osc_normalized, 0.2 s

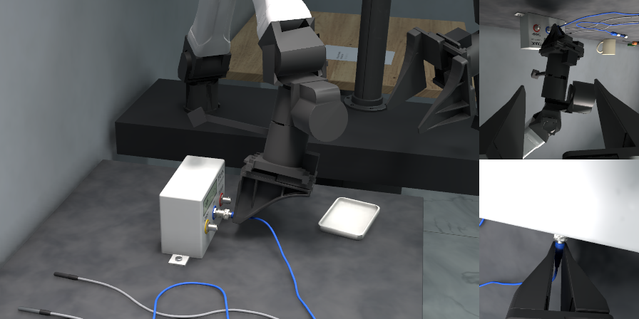R 401 -147 41, 29 -13 -95, -96 -4 -29, 8. L 249 73 158, 56 -75 -35, 77 63 -10, 75. Camera 1275 49 564, -88 -20 -44, -23 97 1

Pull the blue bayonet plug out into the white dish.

[0.003, 0.189, 0.017, 0.101, -0.029, 0.085, 1.00, 0.000, 0.000, 0.000, 0.000, 0.000, 0.000, -1.00]
